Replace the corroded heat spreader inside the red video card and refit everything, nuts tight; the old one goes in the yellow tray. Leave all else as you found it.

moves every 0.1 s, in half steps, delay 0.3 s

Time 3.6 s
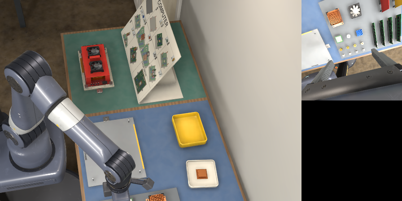C553 R494813389500600500521500402110e434718434

R489498580506486485500
R487500594507482483500
R487500600507482483500
R487498600509482484500
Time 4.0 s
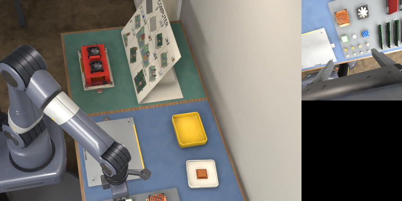C553 R494813397506600502526501403110e429716439

R487498602509482482500
R486498598509482482500
R489498584506486485500
R491498570506488487500
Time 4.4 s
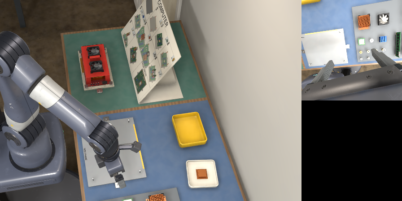C553 R492813416516598507537501407110e416714448

R495498548506490491500
R496498528504494495500
R499500512
hold
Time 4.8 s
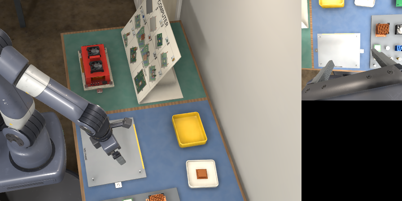C553 R489813437528595515549499413110e404715453

hold
hold
hold
R497500510500496500460
R493502525499492502460
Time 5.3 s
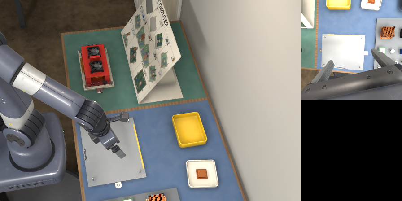C553 R488813441530594517551499414110e402715453

R489504549498486501460
R483504568495480503460
R476506587493476502468
R475506599493472504500
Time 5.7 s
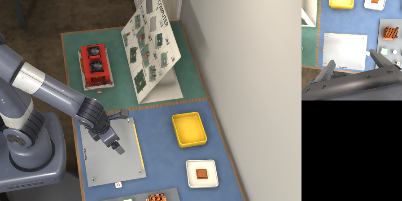C553 R488813445528594518555499416096e401715453

R473506605493468504500
R473508605493468504500
R473508605493470504500
R473508605493470504500
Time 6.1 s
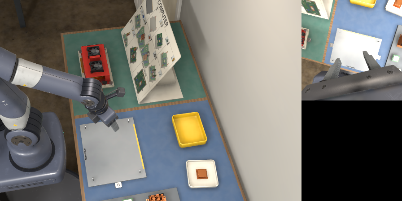C553 R483815465522596517570496429061e397715449

R473508605493468502500
R473508605493468504500
R473506605493470504500
R474506603495470505500
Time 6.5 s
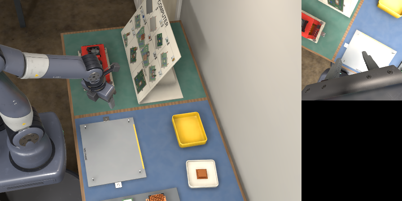C553 R477817488516598515585494447060e404715445

R473508605495470505500
R476508603493470504500
R475508605493468504500
R474506603493468504500
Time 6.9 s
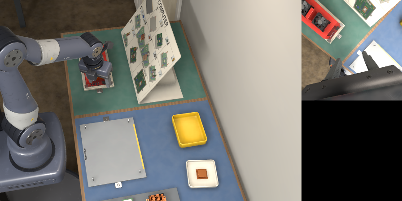C553 R471818511510599512595494469060e415714452

R474506603493470504500
R476508603493470504500
R476508601493470504500
R476508597495470505500
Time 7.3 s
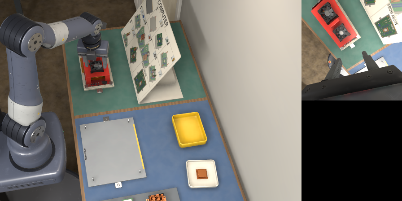C553 R466820532506600507599495489060e424716467

R478518579495476505500
R485530556497482503500
R492530529
R498524508
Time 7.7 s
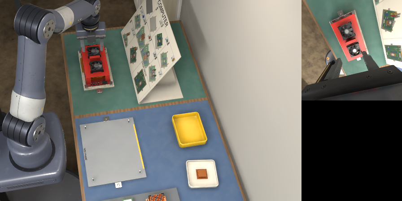C553 R461822557501600502599499515060e429723485

R501514498500500500500
hold
hold
hold
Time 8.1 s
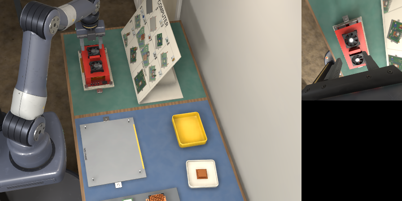C553 R459828562500600500598500521060e431727494

hold
hold
R499496496
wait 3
R507506498
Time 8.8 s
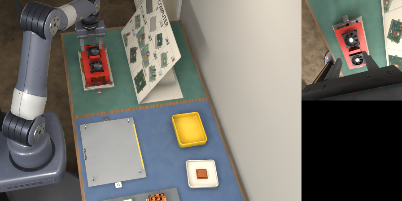C553 R459828562500600500598500521060e431728494

R513518497
R513538497
R509554498
R505554497
R501546496
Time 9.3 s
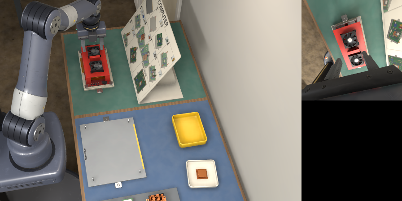C553 R461830562500600500598500521060e432728495

R499532498
R498520499
R499508498
hold
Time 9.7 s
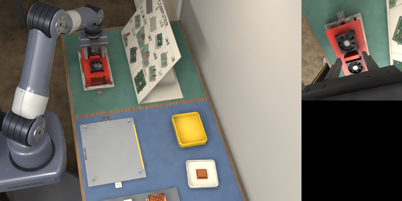C553 R462841562500600500598500521060e435732500

R501498498
R501498498500500500470
hold
hold
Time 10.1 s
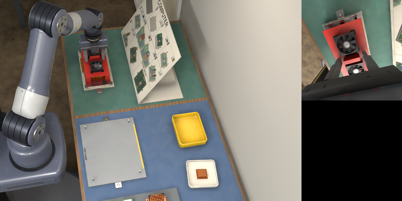C553 R462844562500600500598500521060e435733501

hold
hold
hold
hold
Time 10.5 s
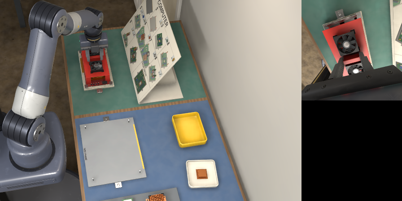C553 R462844562500600500598500521043e435733501

hold
R501492498
R501484498
R501476498
R501462498
R501438498
R500438494
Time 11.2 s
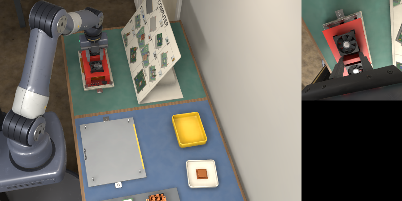C553 R462844562500600500598500521043e435733501

R502448463
R507464427
R510480403
R511494393
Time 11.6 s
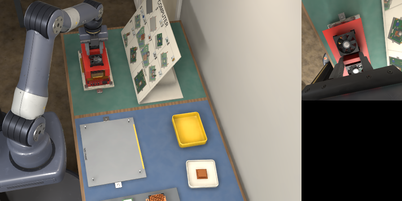C553 R462832561500600500598500521043e433729496

R512498389
R512498389
R512498389
R512498389
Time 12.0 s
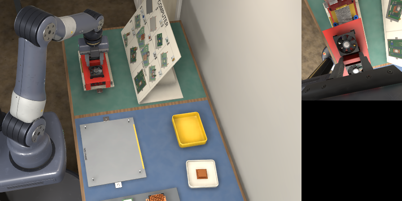C553 R464829539500600501598500521043e431722482

R512498387500500500500
R512500389
R512500389
R512498387
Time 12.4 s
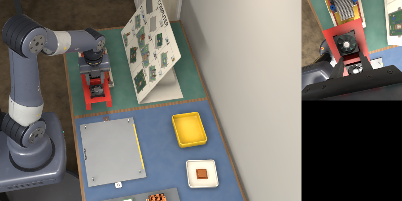C553 R466829515500600501598500521043e426717467

R514498390
R514498390
R514500388
R514502390
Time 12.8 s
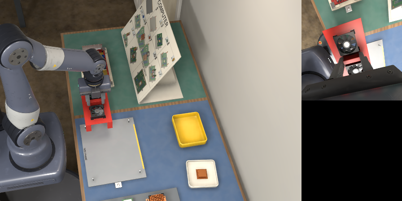C553 R469829491500600501598500521043e419714454

R513510398
R512522412
R506546448
R503564482
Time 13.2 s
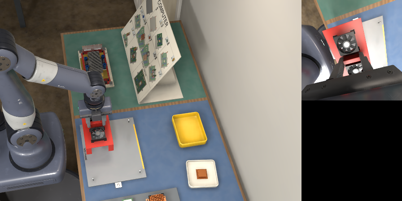C553 R471830467500600501598500521043e412714449

R502554499
R502532501
R500514500
hold
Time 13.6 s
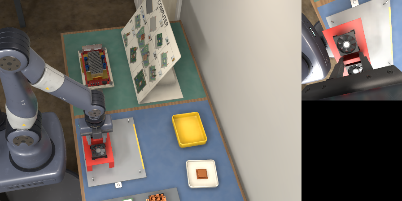C553 R472841458500600500598500521043e420714451

hold
hold
hold
hold
hold
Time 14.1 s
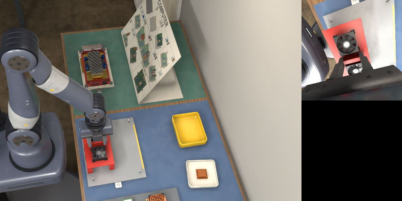C553 R472844458500600500598500521043e426715452

R500500500
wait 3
R500500500
R500504500
R501506498
R501508498
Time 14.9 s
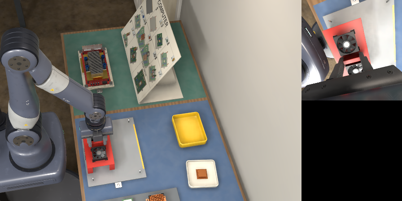C553 R472844458500600500598500521043e426715452

R500508500
R500508500
R500506500
R500498500500500500500
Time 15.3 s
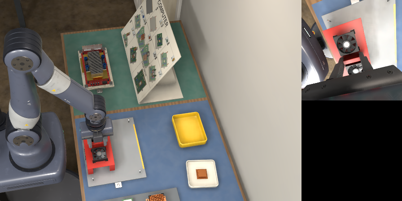C553 R472846458500600500598500521043e428715452

hold
hold
hold
hold
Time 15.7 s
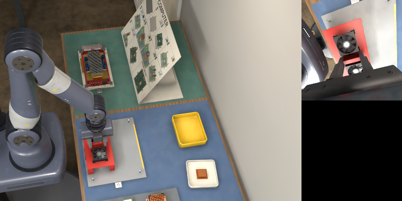C553 R472846458500600500598500520043e428715452

hold
R501500498500500500517
hold
hold
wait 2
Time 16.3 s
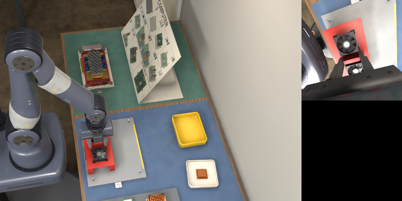C553 R472846458500600500598500520049e429715452

hold
R498488499
R499476504502500501462
R498468522502504501500
R498468545500512500500
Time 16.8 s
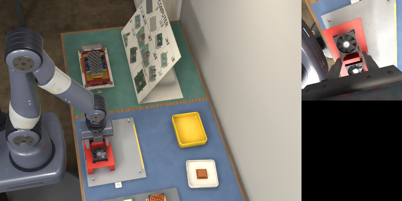C553 R472846458500600500598500520060e429715452

R498480576500520500500
R498494599500524500500
R498500607499526502500
R498500607502526501500
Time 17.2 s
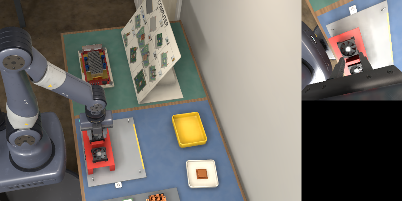C553 R472839465500600500599500514037e422714452

R498500607502526501500
R497500609502526501500
R497500611502526501500
R497500609502528501500
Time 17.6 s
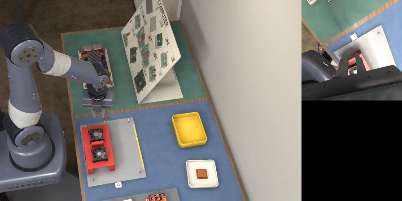C553 R472839489500600500600500495022e426715458

R498500607502528501500
R498502607502526501500
R497502609502526501500
R497500609502526501500
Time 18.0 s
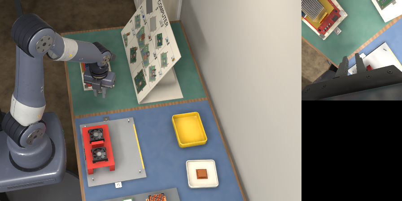C553 R471839513500600500597500475022e432718469

R498498607502526501500
R498500605500526500500
R496500607500526500500
R496500605502526501500
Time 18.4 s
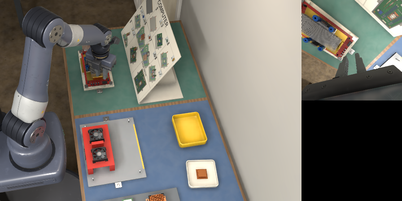C553 R471839537500600500590500456022e436723483

R497506601502526501500
R497514586502522501500
R498530551502512501500
R500540516
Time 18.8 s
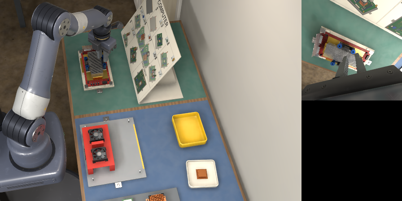C553 R471839561500600500579500439022e438732497

R500534500
R501522498501500498500
R499510498
R499502498
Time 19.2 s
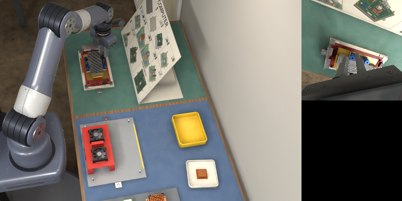C553 R471846571499600500574500433022e440740507

hold
hold
hold
hold
R499498496
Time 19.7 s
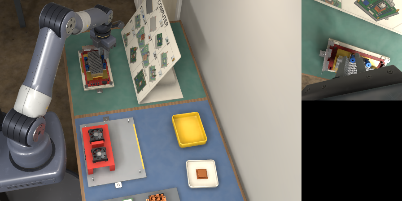C553 R471848571500600500574500433022e441741508

hold
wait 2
R498498499502454501478
R496498501502408501500
R496498501500394500500
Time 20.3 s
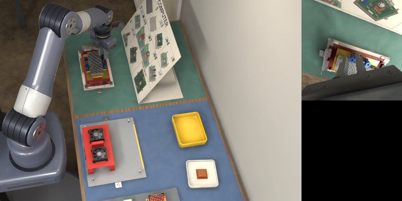C553 R470848571500600500574500433022e441741508

R496498501500392500500
R494498498500390500500
R495498496500390500500
R495498496500392500500
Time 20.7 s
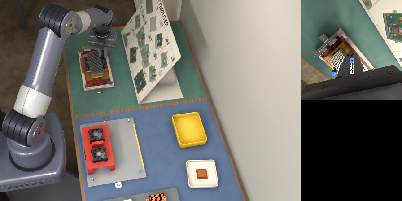C553 R470848571500600500600500491013e440741508

R495500495500392500500
R497500495502390501500
R497500495502406501510
R501500498500488500507
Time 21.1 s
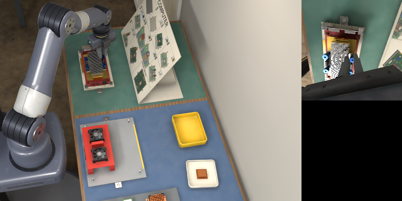C553 R469848571500600500574500567013e440740508

R502500501500572500500
R502498501500610500500
R504498501500616500500
R504498501500618500500
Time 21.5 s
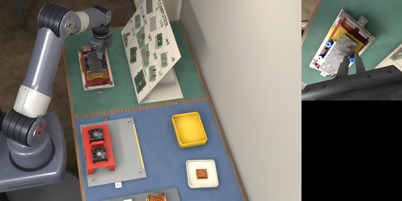C553 R469848570500600500549500587020e440740508

R504498499500620500500
R504498499500620500500
R505498497500618500500
R504498495500618500500
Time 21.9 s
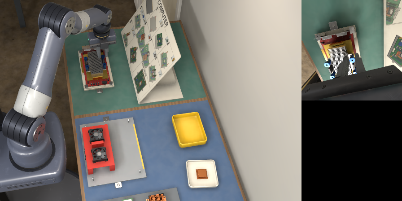C553 R469848571500600500598500518020e440740508

R504498495500602500491
R501500498500518500500
R496500501500428500500
R496500501500388500500
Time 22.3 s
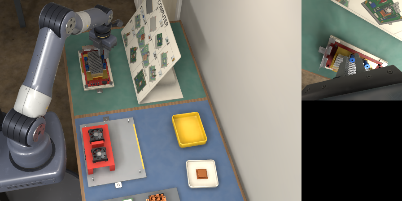C553 R470848571500600500576500435020e441741508

R494500500500382500500
R494500498502382501496
R494500498502382501505
R495500496500384500500
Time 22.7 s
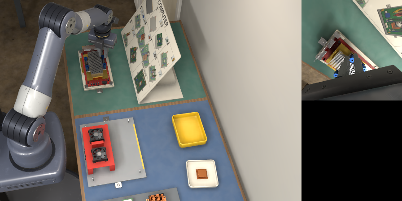C553 R470848571500600500598500479014e440741508

R495500495500382500500
R497500495500382500500
R497500495500400500510
R499500498500482500506
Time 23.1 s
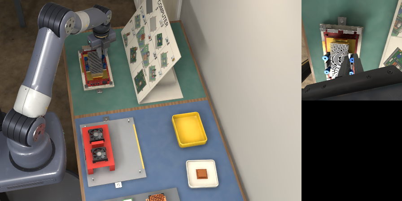C553 R469848571500600500577500564014e440740508

R502500501500570500500
R503498503500610500500
R504498501500618500500
R504498499500618500500
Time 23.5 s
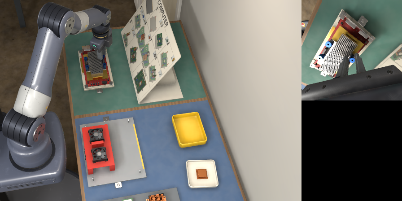C553 R469848570500600500548500588020e440740508

R504498499500620500500
R504498499500618500500
R505498497500618500500
R504498495500618500500
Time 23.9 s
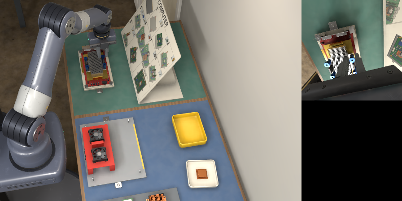C553 R470848571500600500598500518020e440740508

R503498497500600500491
R501498498500518500500
R496500499500430500500
R494500500500390500500
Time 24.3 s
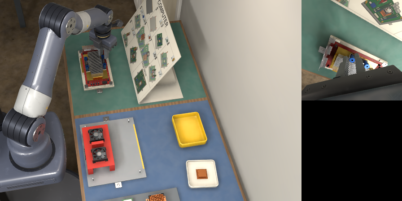C553 R470848571500600500576500435020e441741508

R494500498500382500500
R494500498500382500497
R495500496500382500497
R495500495500382500497
